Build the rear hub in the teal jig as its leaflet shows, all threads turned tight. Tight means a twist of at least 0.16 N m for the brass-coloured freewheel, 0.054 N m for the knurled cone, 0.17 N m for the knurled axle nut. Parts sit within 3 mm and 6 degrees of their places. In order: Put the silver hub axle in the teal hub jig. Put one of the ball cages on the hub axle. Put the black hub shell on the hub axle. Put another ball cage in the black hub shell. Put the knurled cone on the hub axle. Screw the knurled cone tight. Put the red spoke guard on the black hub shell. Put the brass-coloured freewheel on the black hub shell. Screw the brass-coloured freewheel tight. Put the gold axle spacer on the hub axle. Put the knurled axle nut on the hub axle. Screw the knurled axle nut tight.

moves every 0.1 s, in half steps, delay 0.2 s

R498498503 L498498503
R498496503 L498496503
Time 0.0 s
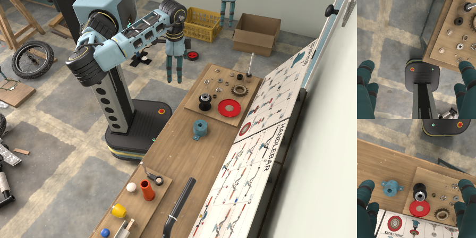C552 R490668437500600500517500598112t519434631i519566631m481566631r481434631e427627396 L545668517500600500482500402112t519566631i519434631m481434631r481566631e501625578

R499486502e502486501 L499486502e499490497
R499472502e502472501 L497474501e501476498
R497458501e502458501 L497458501e501460498
R496446502e502448501 L496446502e499448497
R496434502e503442502 L498434503e499442495
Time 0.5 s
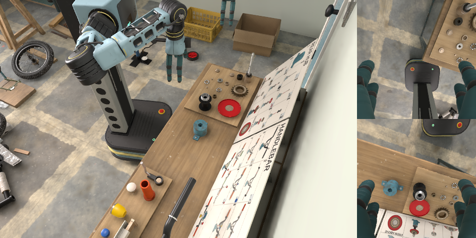C552 R490666436500600500517500598112t519434631i519566631m481566631r481434631e427625396 L545666516500600500483500402112t519566631i519434631m481434631r481566631e501623578

R498432503e505440503 L498432503e499442495
R498436503e503442502 L498436503e500444496
R499442502e503444502 L498442503e499446497
R499446502e503446502 L498448503e501450498
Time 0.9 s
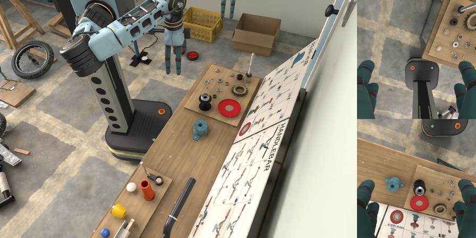C552 R490656436500600500517500598112t519434631i519566631m481566631r481434631e427616396 L545656516500600500483500402112t519566631i519434631m481434631r481566631e500614578

R499448502e504448500 L498448503e501450498
R498446503e503446499 L496446502e501448498
R498446503e502444501 L498446503e501446498
R498446503e502444501 L498446503e499446497
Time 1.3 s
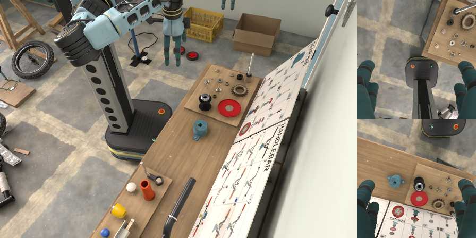C552 R490647436500600500517500598112t519434631i519566631m481566631r481434631e427607396 L545646517500600500482500402112t519566631i519434631m481434631r481566631e500605578

R498448503e502446501 L498448503e499448497
R498446503e503448502 L497448501e500450496
R498448503e503448499 L497448501e502452497
R499446502e503446499 L496446502e501448498
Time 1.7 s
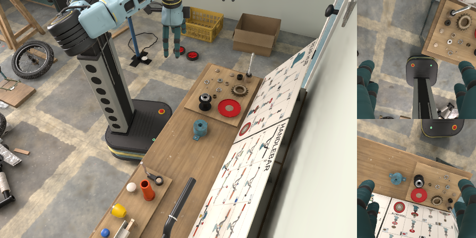C552 R490638437500600500517500598112t519434631i519566631m481566631r481434631e427598396 L545638517500600500483500402112t519566631i519434631m481434631r481566631e500596578

R497448501e502444501 L498448503e501448498
R496454502e500448500 L498456503e502450501
R498468503e502460501 L498468503e503464499
R498482503
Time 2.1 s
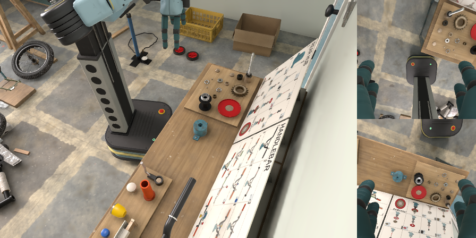C552 R490630436500600500517500598112t519434631i519566631m481566631r481434631e427589396 L545629516500600500482500402112t519566631i519434631m481434631r481566631e501587578

hold
hold
hold
hold
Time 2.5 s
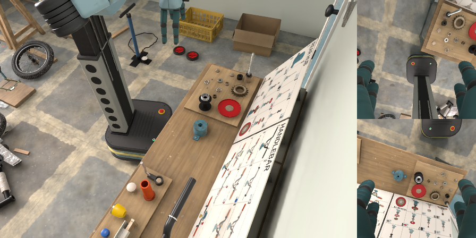C552 R490626437500600500517500598112t519434631i519566631m481566631r481434631e427584396 L545625517500600500482500402112t519566631i519434631m481434631r481566631e501582578

hold
B502496497
B506487490
B511476481
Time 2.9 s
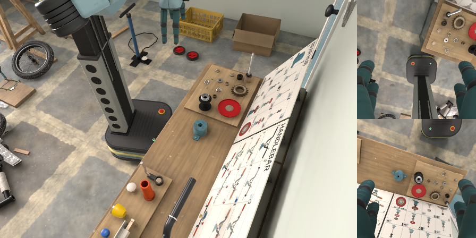C552 R490626436500600500517500598112t519434631i519566631m481566631r481434631e427584396 L545625516500600500482500402112t519566631i519434631m481434631r481566631e501582578

B516466472
B519457465
B522449459
B524445456
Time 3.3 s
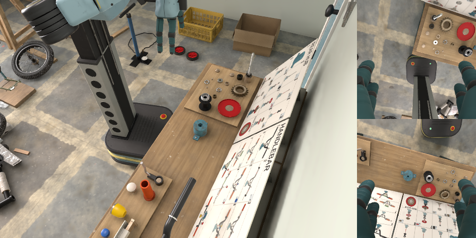C552 R488625424500600499522501597112t519434631i519566631m481566631r481434631e423584385 L547625501500600500477500403112t519566631i519434631m481434631r481566631e506582563

B524443455
B523444456
B522448458
B520454463
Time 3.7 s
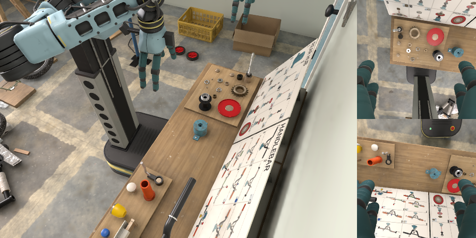C552 R479626384500600500536500593112t519434631i519566631m481566631r481434631e410584360 L548625451500600500463500407112t519566631i519434631m481434631r481566631e516582526

B517462469
B513472477
B508484486
hold
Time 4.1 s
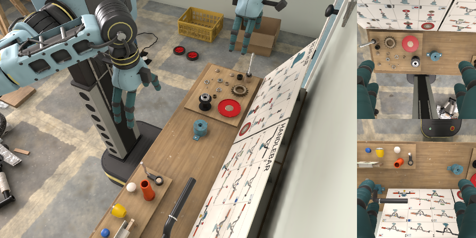C552 R469626358500600500545499589112t519434631i519566631m481566631r481434631e396584339 L544625419500600501455501411112t519566631i519434631m481434631r481566631e520582493

hold
hold
hold
hold
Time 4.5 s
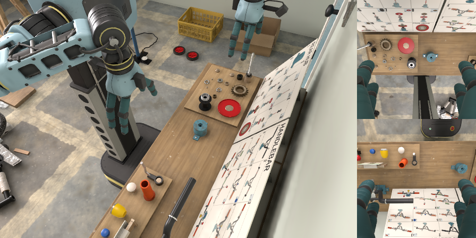C552 R466625355500600500547500588112t519434631i519566631m481566631r481434631e393584335 L543625413500600500453500412112t519566631i519434631m481434631r481566631e521582486

hold
hold
R499498506
hold
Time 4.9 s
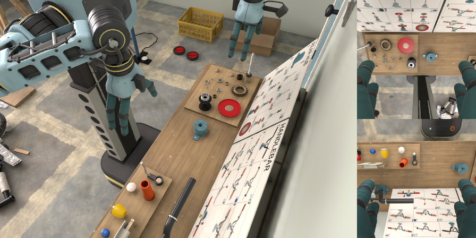C552 R466626353500600500547500588112t519434631i519566631m481566631r481434631e393584335 L543625412500600501452500412112t519566631i519434631m481434631r481566631e521582485

hold
hold
hold
hold
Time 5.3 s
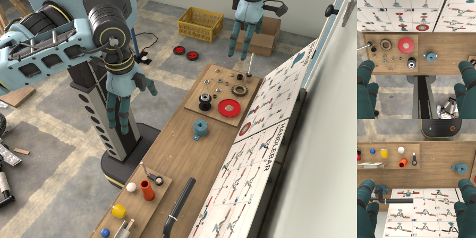C552 R466626354500600500547500588112t519434631i519566631m481566631r481434631e393584335 L543625413500600500453500412112t519566631i519434631m481434631r481566631e521582485

R502500504
R506506506499504497500
R515514507500508496500
R521524508502512492500e512512496
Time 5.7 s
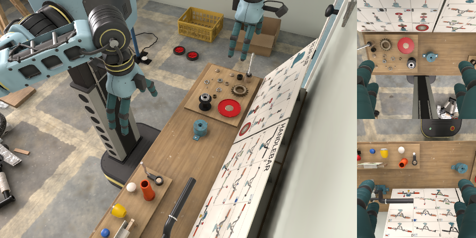C552 R467626354500600500547500588112t519434631i519566631m481566631r481434631e393584335 L543625412500600500453500412112t519566631i519434631m481434631r481566631e521582485

R530532509503516490500e516518493
R539540509506520487500e519524492
R546548513507524485500e520528491
R552556518509526482500e520532491
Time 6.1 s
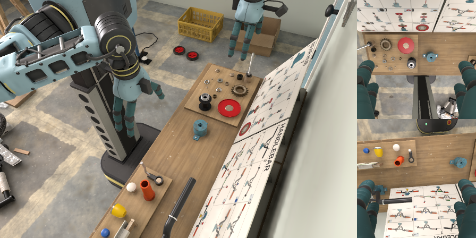C552 R471630354504600501554497584112t519434631i519566631m481566631r481434631e395586334 L543625413500600500453500412112t519566631i519434631m481434631r481566631e521582485

R557564522511530478500e520540491
R562572525514534476500e520548491
R563576531518538474500e517554491
R563580535524542472500e518558494
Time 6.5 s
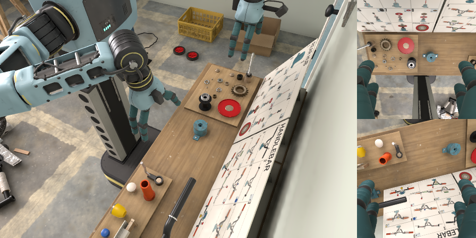C552 R478639356512599504564489576112t519434631i519566631m481566631r481434631e398591333 L543625412500600500453500412112t519566631i519434631m481434631r481566631e521582485

R561582539528544473500e510564495
R558582544534546471500e505570499 Le500506496
R553582548538548472500e497572501
R547580549543550472500e492576505
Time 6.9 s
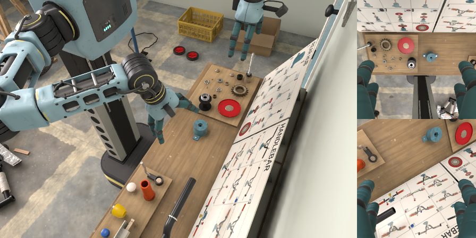C552 R491654362530595513578468554112t519434631i519566631m481566631r481434631e401600332 L543625413500600500453500412112t519566631i519434631m481434631r481566631e521582485

R539578551547552472500e485580510
R532574552551552473500e476582513
R523568551555552475500e469578516
R512562549558552477500e462574521
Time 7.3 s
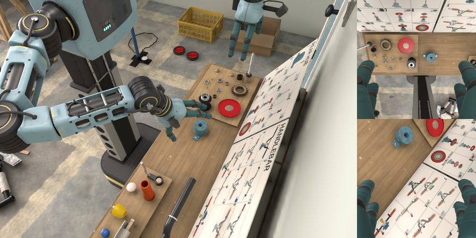C552 R500667371548584523582447520112t519434631i519566631m481566631r481434631e401612332 L543625413500600500453500412112t519566631i519434631m481434631r481566631e521583485

R501556545560550478500e454570526
R490550540562550479500e447564529
R479546539562546482500e444556531
R469540535561544483500e440550534
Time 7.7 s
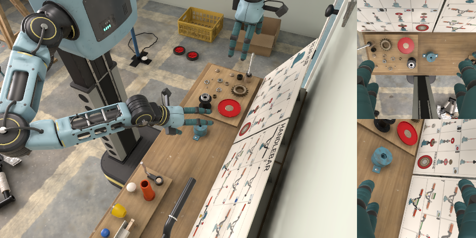C552 R502677378566568532575438477112t519434631i519566631m481566631r481434631e396625336 L543625413500600500453500412112t519566631i519434631m481434631r481566631e521583485

R460534532560540485500e436542536
R452528529559536487500
R444524527557530487500
R439520524553526490500
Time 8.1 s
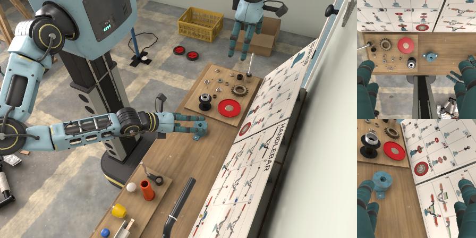C552 R498684384580549534559447439112t519434631i519566631m481566631r481434631e386633341 L543625413500600500453500412112t519566631i519434631m481434631r481566631e521583485

R437516523549522492500
R435512522546518493500e444500531
R435508522544516494500
R434506524540512496500
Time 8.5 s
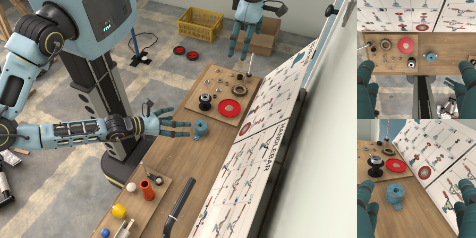C552 R488687387587534535546467417112t519434631i519566631m481566631r481434631e375636347 L543625413500600500453500412112t519566631i519434631m481434631r481566631e521583485

R438504521535508496500e458490524
R444502520532506498500e464490521
R451500519527504498500e468490518
R457498516522502499500e476490513
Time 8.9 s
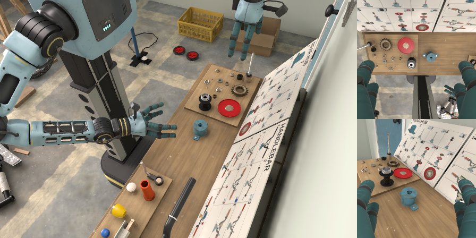C552 R478687390591523535539486409112t519434631i519566631m481566631r481434631e366635351 L543625413500600500453500412112t519566631i519434631m481434631r481566631e521583485

R466496514517502499500
R474498512513500498500
R483498509
R490498505504500500500
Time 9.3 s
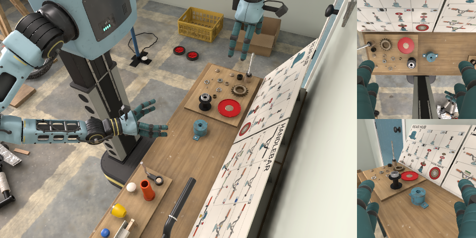C552 R471687392591519536538497407112t519434631i519566631m481566631r481434631e361633354 L543625413500600500453500412112t519566631i519434631m481434631r481566631e521583485

hold
R498498503
hold
hold
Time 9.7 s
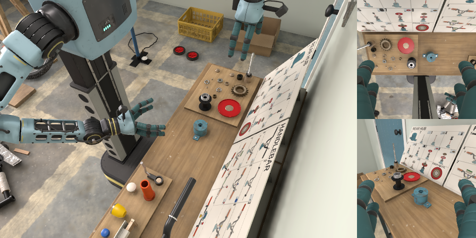C552 R469687393591517537537500407112t519434631i519566631m481566631r481434631e360632354 L543625412500600500453500412112t519566631i519434631m481434631r481566631e521583485

hold
hold
R500498504
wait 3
L503508514500490500500t500495500i500505500m500505500r500495500
L509518524500478500500t500488500i500512500m500512500r500488500
L516532540500460500500t500488500i500512500m500512500r500488500
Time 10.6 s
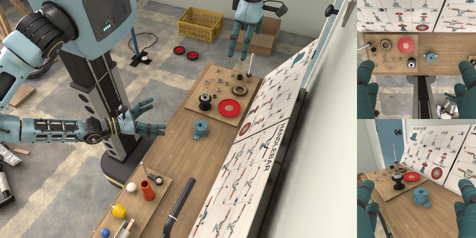C552 R469687393591518537537500407112t519434631i519566631m481566631r481434631e360632354 L543625413500600500453500412112t519566631i519434631m481434631r481566631e521583485

L521544555500448500500t500489500i500511500m500511500r500489500
L527556568500434500500t500489500i500511500m500511500r500489500
L529564576500424500500t500489500i500511500m500511500r500489500
L531568580500418500500t500489500i500511500m500511500r500489500e512520573
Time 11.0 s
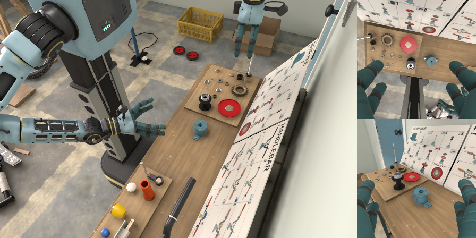C552 R469687393591517537537500407112t519434631i519566631m481566631r481434631e360632354 L546631419500600500474500403088t519551631i519448631m481448631r481553631e523584490

L532568582500416500500t500489500i500511500m500511500r500489500e510520569
L532570582500416500500t500489500i500511500m500511500r500489500e505520569
L532570582500414500500t500488500i500511500m500511500r500489500
L531570580500414500500t500488500i500512500m500512500r500488500
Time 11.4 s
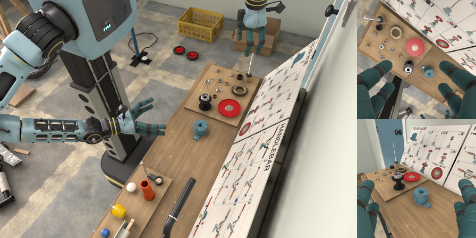C552 R469687393591518537537500407112t519434631i519566631m481566631r481434631e360632354 L551642432500600500521500402061t519537631i519460631m481460631r481540631e525588502

L531566577500414500500t500488500i500512500m500512500r500488500
L528560570500414500500t500494500i500512500m500512500r500488500
L527556568500418500500t500496499i500506499m500506499r500494499
L530564574500436500500t500496499i500504499m500504499r500496499
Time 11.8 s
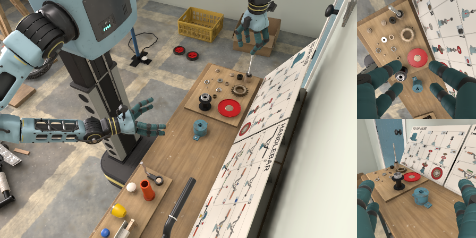C552 R469687394591518537537500407112t519434631i519566631m481566631r481434631e360632354 L557654445500600500565500424033t519523631i519474632m481474632r481526632e525592513

L535574586500458500500t500491497i500511496m500511496r500489496
L539578591t500498500i500505499m500505499r500495499
L536574587t500503501i500499501m500499501r500500501
L529560571i500496502m500496502r500504502
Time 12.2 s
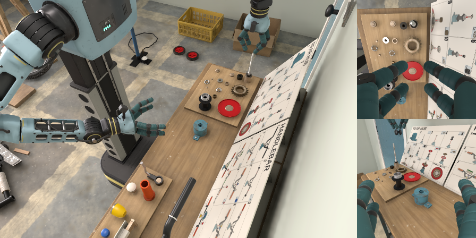C552 R469687393591518537537500407112t519434631i519566631m481566631r481434631e360632354 L562665457500600500587500451017t519516630i519483630m481483630r481517630e524597522

L519544554
L509524531
hold
L500502504
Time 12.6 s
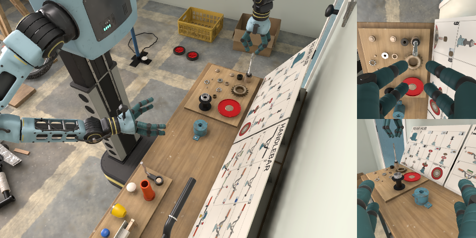C552 R469687394591518537537500407112t519434631i519566631m481566631r481434631e360632354 L567675469500600500588500453023t519520631i519481631m481481631r481519631e523601528

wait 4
L497498501
L497496501
hold
hold
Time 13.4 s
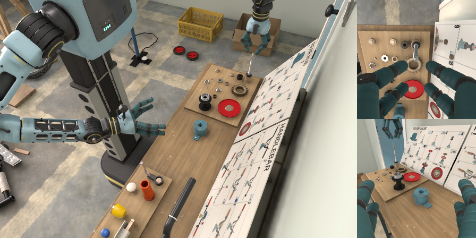C552 R469687394591518537537500407112t519434631i519566631m481566631r481434631e360632354 L568676470500600500588500453024t519520631i519480631m481480631r481520631e522602529

hold
L494520499
L490542497e504510489
L490572497e506520483
L494594499e507526476
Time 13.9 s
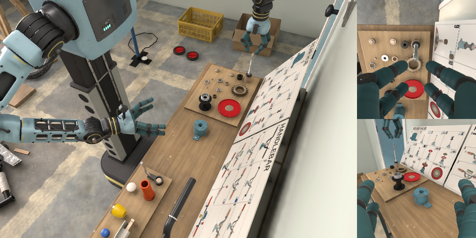C552 R469687394591518537537500407112t519434631i519566631m481566631r481434631e360632354 L567676469500600500588500453024t519520631i519480631m481480631r481520631e522602529

L496606500e508538472
L497608501
L497592501
L499572502
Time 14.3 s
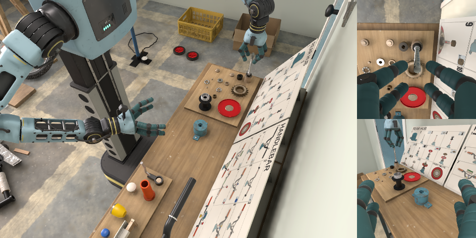C552 R469687394591518537537500407112t519434631i519566631m481566631r481434631e360632354 L566690469499600500588501453024t519520631i519480631m481480631r481520631e524606525

L498544503
hold
hold
hold
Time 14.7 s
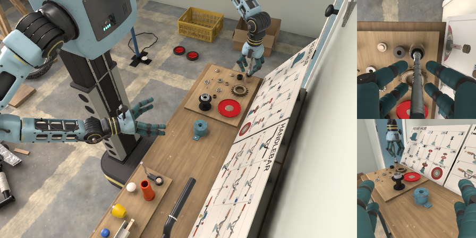C552 R469687394591518537537500407112t519434631i519566631m481566631r481434631e360632354 L567704469500600500588500453024t519520631i519480631m481480631r481520631e524612521

hold
L500500500
L501502498
L501504498
L500508500
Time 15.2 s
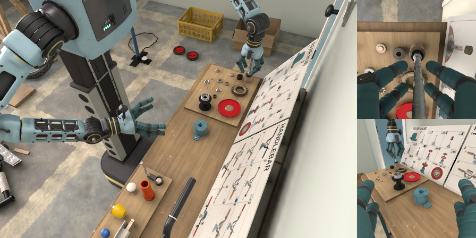C552 R469687394591518537537500407112t519434631i519566631m481566631r481434631e360632354 L566705469500600500588500453024t519520631i519480631m481480631r481520631e524612521

L497510501
L497512501
L497512501
L497512501
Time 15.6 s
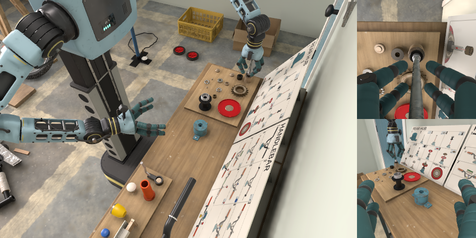C552 R469687394591518537537500407112t519434631i519566631m481566631r481434631e360632354 L567706469500600500588500453024t519520631i519480631m481480631r481520631e524613520

L499498502
hold
hold
hold
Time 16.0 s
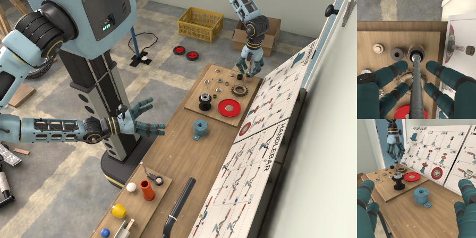C552 R469687394591517537537500407112t519434631i519566631m481566631r481434631e360632354 L567706468500600500588500453024t519520631i519480631m481480631r481520631e524614520

hold
hold
L497500501t500495500i500505500m500505500r500495500
hold
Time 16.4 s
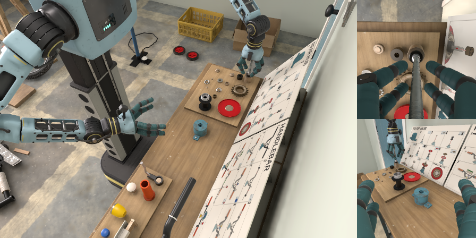C552 R469687394591518537537500407112t519434631i519566631m481566631r481434631e360632354 L567706469500600500588500453024t519520631i519480631m481480631r481520631e524613520

Lt500495500i500505500m500505500r500495500
Lt500495500i500505500m500505500r500495500
Lt500495500i500505500m500505500r500495500
Lt500495500i500505500m500505500r500495500
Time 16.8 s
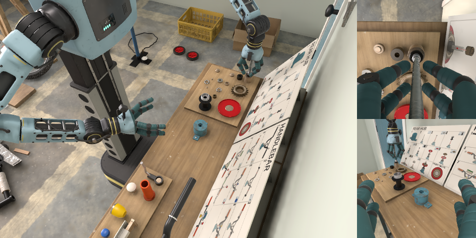C552 R469687394591518537537500407112t519434631i519566631m481566631r481434631e360632354 L567706469500600500588500453015t519516631i519485631m481485631r481515631e524613520

Lt500495500i500505500m500505500r500495500
Lt500499500i500501500m500505500r500495500
Lm500505500r500495500
Lt500496499i500505498m500503499r500497499
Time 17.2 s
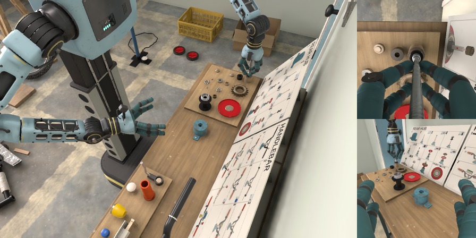C552 R469687394591518537537500407112t519434631i519566631m481566631r481434631e360632354 L567706469500600500588500453007t519511631i519488632m481489631r481511631e524613520

Lt500493497i500511496m500506496r500494496
Lt500490496i500515494m500511494r500489494
L497498501t500490495i500515493m500511494r500489494
L499490502t500490496
L499476502
